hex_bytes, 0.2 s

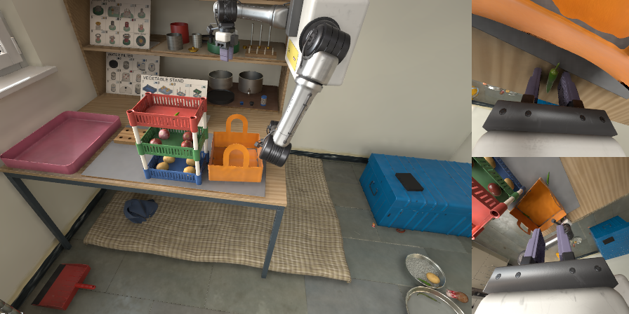R -29 315 1080, 0 100 0, 51 0 86, 24. L 230 798 999, 0 100 -1, -18 1 98, 32. Base. Camera 813, 2 63 77, 100 -4 0

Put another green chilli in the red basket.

800800800800800800BF38007FC80D800800800EA4800800800
